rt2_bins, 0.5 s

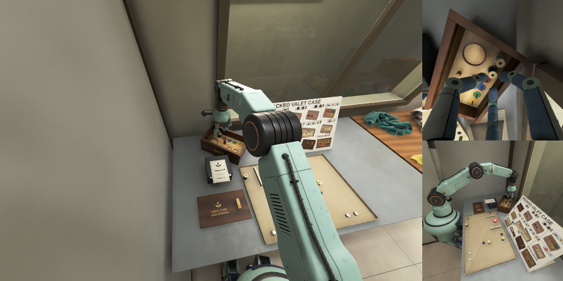R 627 216 110, 4 1 -100, 91 -41 3, 26, tips 0 -20 147, 20 11 146, -17 11 146. Base. Camera 51 217 665, 66 6 -75, 9 -100 0

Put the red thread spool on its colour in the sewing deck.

0 128 128 136 128 128 128 207 128 128 128 128 128 128 128 128 128 128 128 128
